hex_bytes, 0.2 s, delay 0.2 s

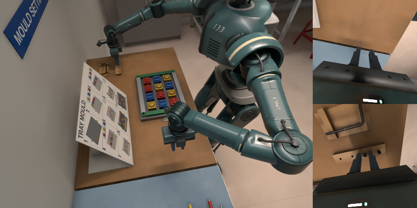R -297 802 1052, 0 100 0, -16 0 99, 22. L 40 714 388, 0 100 0, 99 0 16, 26. Base. Camera 832, -5 76 65, 100 6 0

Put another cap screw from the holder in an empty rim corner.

800800800800800800FAD800800800800800800C42800800800
